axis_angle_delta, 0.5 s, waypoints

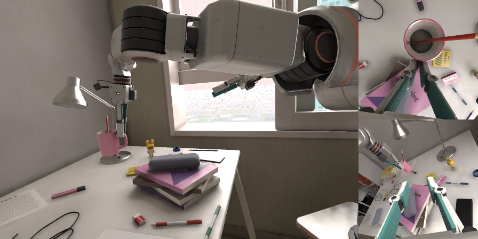R 521 300 330, 18 93 -32, 85 -31 -43, 40. L 468 734 219, 5 15 -99, 95 -31 0, 10. Camera -301 705 379, 95 -25 -18, -27 -96 -9

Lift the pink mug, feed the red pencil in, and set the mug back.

right position: 0.0 0.0 0.0
left position: 0.2 4.6 -10.0; rotation: 0.03 -0.02 1.00 20.9; gripper: 0.0
